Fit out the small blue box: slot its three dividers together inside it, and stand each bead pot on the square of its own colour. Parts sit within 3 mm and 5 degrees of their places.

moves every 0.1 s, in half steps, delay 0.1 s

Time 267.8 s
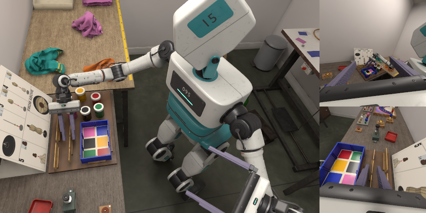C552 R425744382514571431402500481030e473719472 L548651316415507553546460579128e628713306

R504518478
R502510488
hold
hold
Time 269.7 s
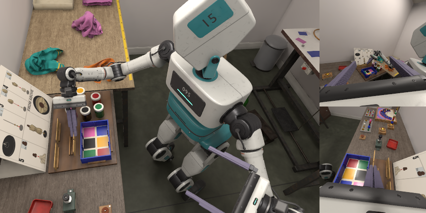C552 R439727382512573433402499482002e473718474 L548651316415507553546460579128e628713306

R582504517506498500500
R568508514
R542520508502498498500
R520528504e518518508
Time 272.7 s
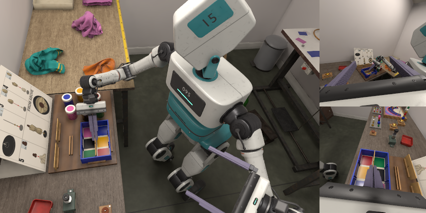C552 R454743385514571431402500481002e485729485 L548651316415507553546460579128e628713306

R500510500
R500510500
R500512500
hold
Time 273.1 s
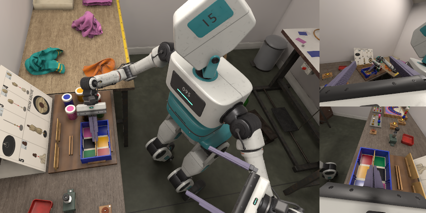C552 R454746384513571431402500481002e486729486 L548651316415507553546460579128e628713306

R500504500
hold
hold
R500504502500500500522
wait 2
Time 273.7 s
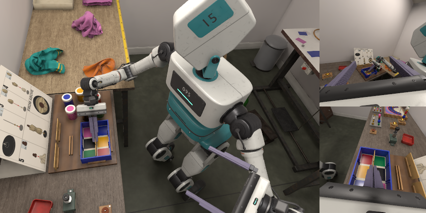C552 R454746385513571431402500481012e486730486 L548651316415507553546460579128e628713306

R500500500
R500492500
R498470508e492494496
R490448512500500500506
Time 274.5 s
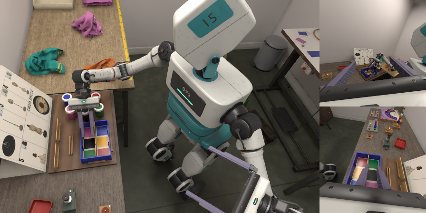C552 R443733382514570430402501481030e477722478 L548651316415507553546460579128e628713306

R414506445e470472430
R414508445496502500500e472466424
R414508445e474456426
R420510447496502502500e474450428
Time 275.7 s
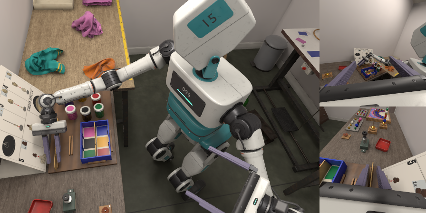C552 R415746356514568428402500481030e468705446 L548651316415507553546460579128e628713306

hold
R500500502
R502500502
hold
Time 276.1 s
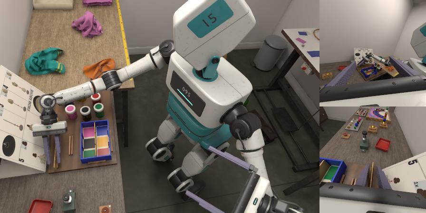C552 R415746356514568428402500481030e468706446 L548651316415507553546460579128e628713306

R502500500498500500500
hold
hold
hold
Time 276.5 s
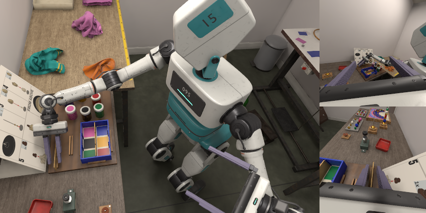C552 R415746356514567427402500481030e469707447 L548651316415507553546460579128e628713306

R500500500500500500470
hold
hold
hold
hold
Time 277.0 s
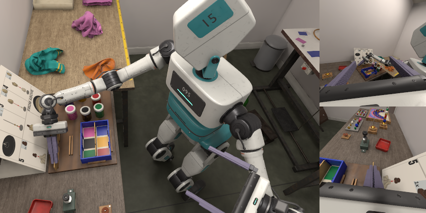C552 R415746356514567427402500481002e469707447 L548651316415507553546460579128e628713306

hold
R500488500
R500466500
R500440502
R502418502
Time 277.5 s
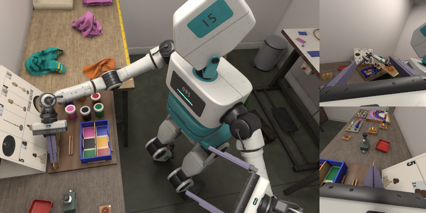C552 R415741356513567427402500482002e468705448 L548651316415507553546460579128e628713306

R508420504502504498500
R516444508502514498500e504518522
R520470510500524498500
R516488510500532498500
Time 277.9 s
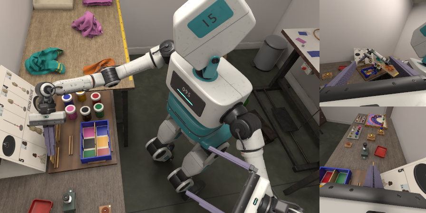C552 R418726357508568427401500489002e468707452 L548651316415507553546460579128e628713306

R516496510502534498500
R520500510502534498500
R522502512502536498500
R522502514502536498500
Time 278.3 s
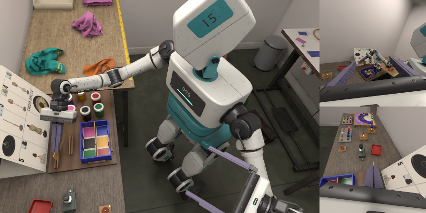C552 R422725360489569428401501516002e471716460 L548651316415507553546460579128e628713306

R524502514502534498500e520530512
R524502514502534498500
R524502514502536498500
R524504516502536498500
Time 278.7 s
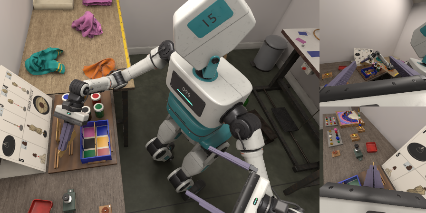C552 R427725363471570435409501542002e476722462 L548651316415507553546460579128e628713306

R524504518502536498500
R524502518502534498500
R524502516502534498500e502500490
R524502518504536498500e492490492
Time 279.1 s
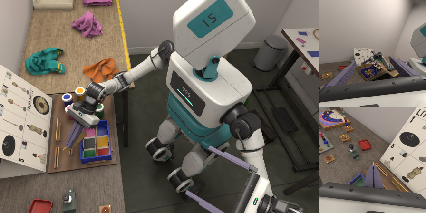C552 R433726367455571445424502565002e478725461 L548651316415507553546460579128e628713306

R524502520504536498500e490486490
R526502518502536498500e490486484
R526502518502536498500e486480482
R526502518502534498500e480470482
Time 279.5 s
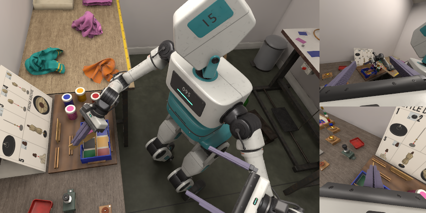C552 R438726371443572461445501583002e475721458 L548652316415507553546460579128e628713306

R526502518502534498500e476464480
R524504520502536498500e480464472
R522504518502534498500e484466470
R518502510502528498500e472444478
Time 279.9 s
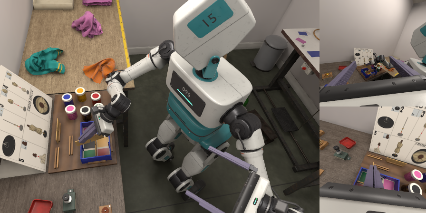C552 R444727375435573479469500595002e471714452 L548651316415507553546460579128e628713306

R514512508502520498500e462428496
R510526510e474452510
R508526508e488484516
R504512502e496496506
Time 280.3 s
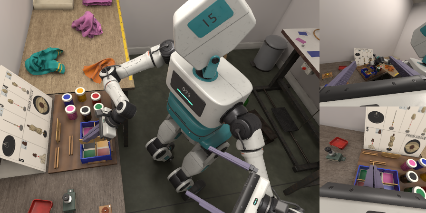C552 R447731377433573488481499598002e466703453 L548652316415507553546460579128e628713306

hold
R500500498
hold
R500502500
R498508500
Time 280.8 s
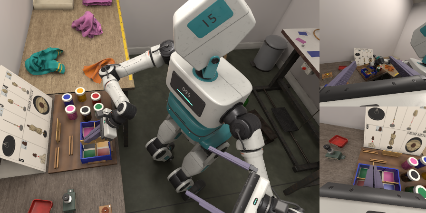C552 R447731377433574487481499598002e465703453 L548651316415507553546460579128e628713306

R498510500e498496506
R498512500e496492506
R498510498e496494504
R496510498e496496506
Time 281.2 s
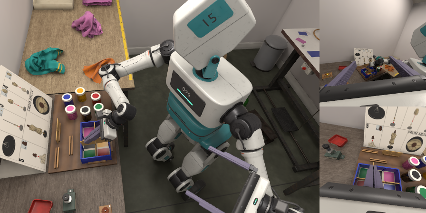C552 R446734377433574487481499598002e465702454 L548651316415507553546460579128e628713306

R494510500e496494506
R496510500e496494506
R500510500e496492504
R502510500498500502500e498494502
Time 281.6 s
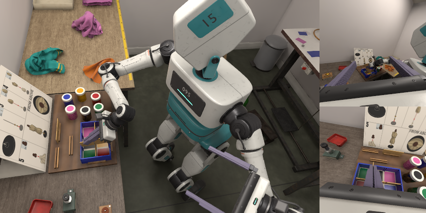C552 R446736377433574487481499598002e464701455 L548651316415507553546460579128e628713306

R502508500498500508500e498494500
R502508500498500510500e498494500
R504510500498500510500e498494498
R504510502498500508500e498496500
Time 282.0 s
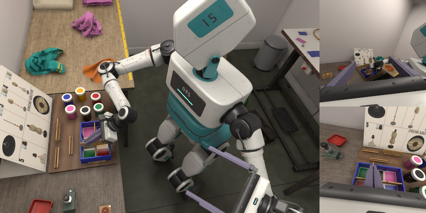C552 R446737377429569486481500598002e464699455 L548651316415507553546460579128e628713306

R502512500e498496500
R500514500e498496500
R500514500e500498500
R500514500e500498500
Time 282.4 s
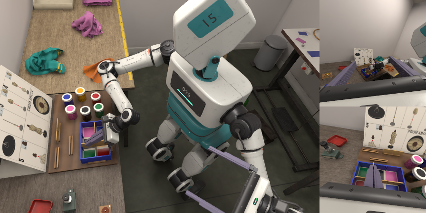C552 R446740377427567486481500598002e463699455 L548651316415507553546460579128e628713306

R500514500e500498500
R502516500
R500514500e500498498
R500516500e498496500
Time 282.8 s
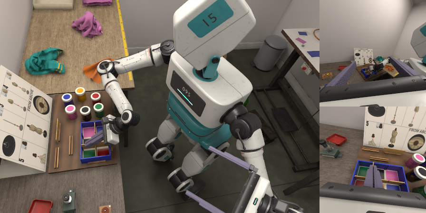C552 R446742377427567486481500598002e463698455 L548651316415507553546460579128e628713306

R500514500e498496500
R502514500e500498498
R502512500e500498500
hold
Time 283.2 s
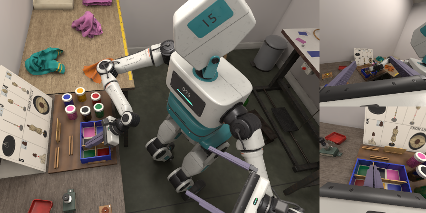C552 R446745377427567486481500598002e463697454 L548651316415507553546460579128e628713306

R500504500
hold
hold
R500500500500500500500
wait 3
R500500500500500500522
hold
hold
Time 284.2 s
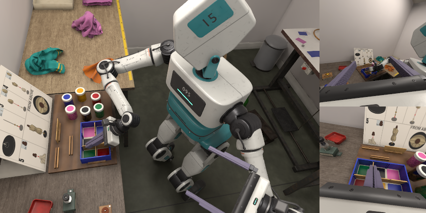C552 R446745377427567486481500598002e463697454 L548651316415507553546460579128e628713306

hold
hold
hold
R502492500
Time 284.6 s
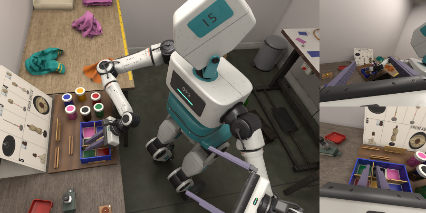C552 R446745377427567486481500598024e463697455 L548651316415507553546460579128e628713306

R510468502e490464492
R512448504500496500506e482432496
R500444510502490500500e482434516
R486454514502484500500e484454544
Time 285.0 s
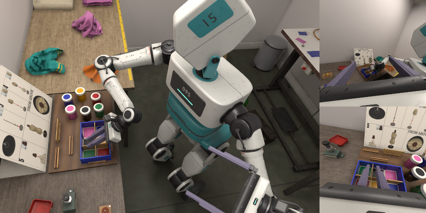C552 R448735378428567483477500597024e460686455 L548651316415507553546460579128e628713306

R478476510500474498500
R476492506500466498500
R470500508502462500500
R466502510502462500500
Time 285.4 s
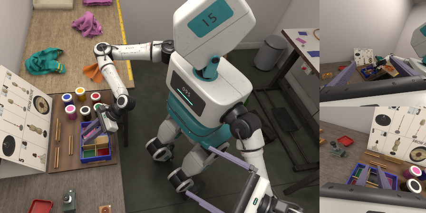C552 R442732380434568467455499589030e459682472 L548651316415507553546460579128e628713306

R464502512500464500500
R464504512500464498500
R466504512500462498500
R466502510500462500500
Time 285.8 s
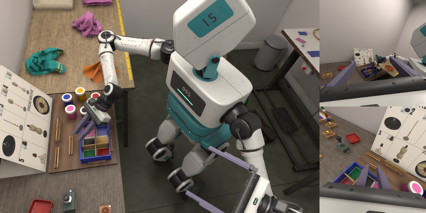C552 R434733383446568451432499573030e462679491 L548651316415507553546460579128e628713306

R466504512500464500500
R466504512500464498500
R466502514502462498500
R466502514502462500500e508480520
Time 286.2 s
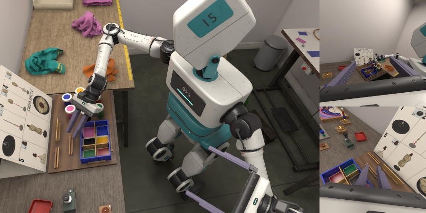C552 R427734386463569438414500551030e466677501 L548651316415507553546460579128e628713306

R468502514500462500500
R468502514500464500500
R466504516500464500500
R468504516502462500500
